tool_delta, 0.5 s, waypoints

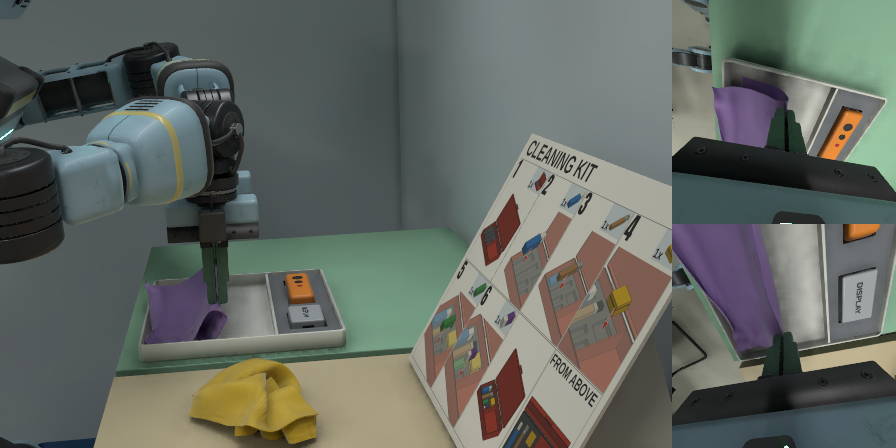R -163 343 1139, -1 100 0, 99 1 12, 2. L -188 345 1331, -1 100 0, 99 1 12, 2. Base. Camera 412, -1 22 97, 100 4 0

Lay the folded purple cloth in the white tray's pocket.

R503541538500501501499 L501543536501500499498 B500500500
